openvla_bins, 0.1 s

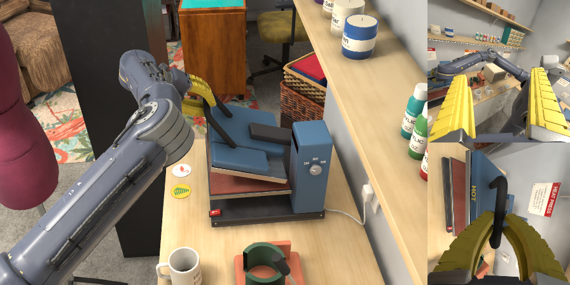R -16 -105 1264, 73 31 61, 64 -62 -45, 17. L -525 -274 960, 79 41 -46, -57 21 -80, 110. Camera 1054, -5 -77 -63

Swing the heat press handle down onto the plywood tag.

123 137 135 128 130 125 0 128 128 128 128 128 128 255
